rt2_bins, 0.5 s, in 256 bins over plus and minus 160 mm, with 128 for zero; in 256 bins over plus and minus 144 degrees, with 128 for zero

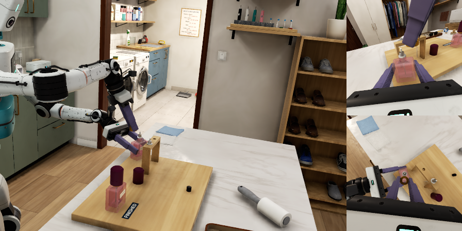R 580 -220 167, 42 6 -91, 16 -99 0, 29. L 620 -224 70, 53 -79 -29, -83 -56 0, 66. Camera 245 -1422 603, 37 88 -29, 93 -36 9

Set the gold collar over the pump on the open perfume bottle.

0 144 131 126 128 128 128 217 128 128 128 128 128 128 151
